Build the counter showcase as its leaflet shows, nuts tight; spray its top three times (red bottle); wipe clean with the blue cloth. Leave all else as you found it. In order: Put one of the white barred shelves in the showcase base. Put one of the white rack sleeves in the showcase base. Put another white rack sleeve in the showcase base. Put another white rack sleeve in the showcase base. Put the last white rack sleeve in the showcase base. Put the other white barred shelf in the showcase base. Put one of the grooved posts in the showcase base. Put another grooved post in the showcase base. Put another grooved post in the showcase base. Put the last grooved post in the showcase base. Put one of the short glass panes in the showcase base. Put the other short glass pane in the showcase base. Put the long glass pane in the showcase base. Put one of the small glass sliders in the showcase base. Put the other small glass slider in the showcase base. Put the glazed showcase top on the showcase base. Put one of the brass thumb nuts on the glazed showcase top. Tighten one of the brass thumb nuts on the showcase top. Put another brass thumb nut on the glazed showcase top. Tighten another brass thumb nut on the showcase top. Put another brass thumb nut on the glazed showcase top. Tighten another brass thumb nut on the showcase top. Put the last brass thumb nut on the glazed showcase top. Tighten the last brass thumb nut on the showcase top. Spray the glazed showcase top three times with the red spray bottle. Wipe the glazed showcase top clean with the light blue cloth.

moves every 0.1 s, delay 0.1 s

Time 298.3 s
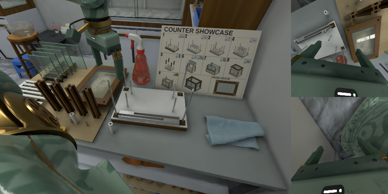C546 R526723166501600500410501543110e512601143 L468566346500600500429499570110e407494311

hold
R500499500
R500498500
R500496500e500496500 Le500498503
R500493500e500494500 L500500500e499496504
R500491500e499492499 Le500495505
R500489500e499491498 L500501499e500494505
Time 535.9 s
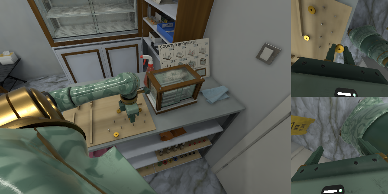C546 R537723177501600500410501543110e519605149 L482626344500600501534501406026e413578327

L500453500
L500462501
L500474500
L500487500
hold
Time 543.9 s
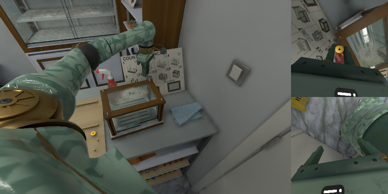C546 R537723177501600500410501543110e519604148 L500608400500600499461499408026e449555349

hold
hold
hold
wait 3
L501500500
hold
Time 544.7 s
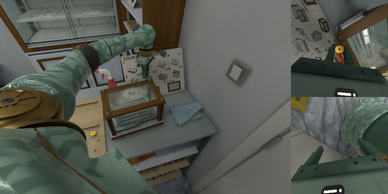C546 R537723177501600500410501543110e519604149 L500610400500600500461500408026e449556349

hold
L500499500
hold
L503500499
L509502496
L513503495500499500500
L513503495
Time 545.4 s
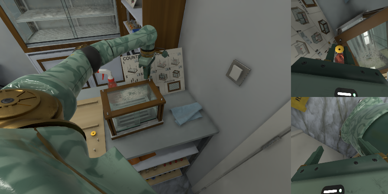C546 R537723177501600500410501543110e519604149 L504611399500600500461500408026e451557349

L509503497
L504503499
L500504500500500499500
L499503500
L500502499
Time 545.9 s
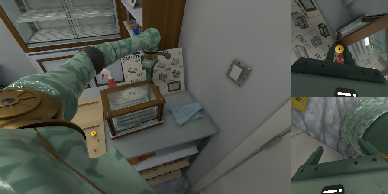C546 R537723177501600500410501543110e519604149 L506613398501600500461500408026e453558349

L500503499
L500503500
hold
hold
hold
L500501500
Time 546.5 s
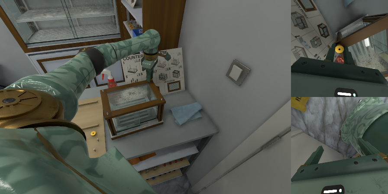C546 R537723177501600500410501543110e519604149 L506614398501600500461500408026e453558349

L500503500500504500500
L500503499500524500500
L500501500500544500500
L500501500500553500500
L500501500500555499500
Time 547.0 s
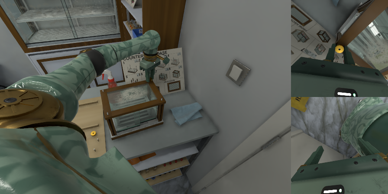C546 R537723177501600500410501543110e519604149 L506615398501600500418501442026e453560348

L500501500499555499500
L500501500500555500500
L500501500500556500500
L501501500499556499500
L501501499500555499500
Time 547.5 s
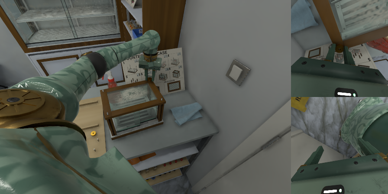C546 R537723177501600500410501543110e519604149 L506615398501600499406501533026e454562348

L501501499500555499500
L500501499499555499500
L501501499499556500500
L501501499499556500500
L501501499499555499500
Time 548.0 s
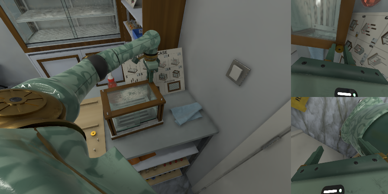C546 R537723177501600500410501543110e519604149 L506615398500600499483501599026e455564347

L501501499499555499500
L501501499499555500500
L501501499499555500500
L501501499499556500500
L501501499499556500500
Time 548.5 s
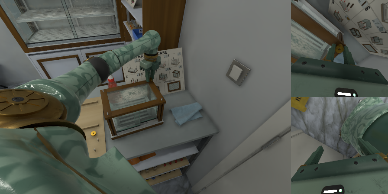C546 R537723177501600500410501543110e519604149 L506615398500600500577500564026e456565347

L501501499499555500500
L501501499499555500500
L501501499499555500500
L501501499499555500500
L501501499499556500500
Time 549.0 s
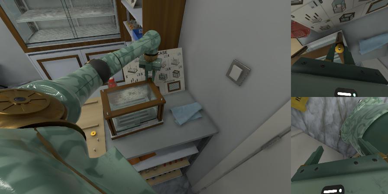C546 R537723177501600500410501543110e519604149 L506615398500600500593501464026e457567346

L501501499499556500500
L501501499499551499500
L501501499499532499500
hold
hold
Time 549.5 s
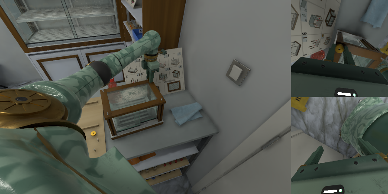C546 R537723177501600500410501543110e519604149 L506615398500600501538501408026e457569346

hold
L501501499499500500510
hold
hold
hold
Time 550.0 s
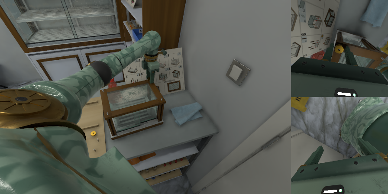C546 R537723177501600500410501543110e519604148 L506615398499600500538500407036e457569345

L499499500500487500500
L499498501501465500500
L499498501501450500500
L499499500500446500500
L499499500500445501500
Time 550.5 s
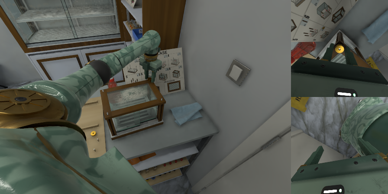C546 R537723177501600500410501543110e519604149 L506615398500600500587500451036e457568346

L500499500500445501500
L500499500501445500500
L500500499501445501500
L500500499500445501500
L500499500500445500500
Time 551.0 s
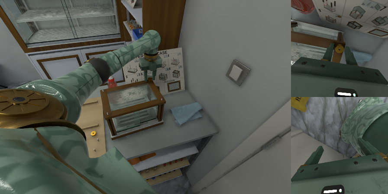C546 R537723177501600500410501543110e519604149 L506615398499600500591501542036e456566346

L500499500500445500500
L500499500500445500500
L500500500500445501500
L500500500500445501500
L500500500500445500500
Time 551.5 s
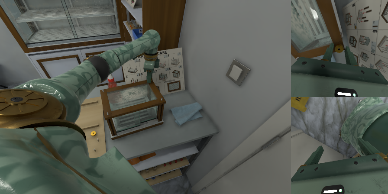C546 R537723177501600500410501543110e519604149 L506615398500600499507501600036e456565347

L500499500501445500500
L499499499500445501500
L500499499500445500500
L500500500500445500500
L500500500500446500500
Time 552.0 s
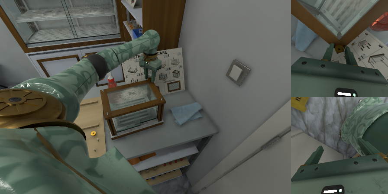C546 R537723177501600500410501543110e519604149 L506615398501600499417501555036e454563347

L500499500500446501500
L500499500500445500500
L500500500501445500500
L499500500501445501500
L500499500500445500500e498493502
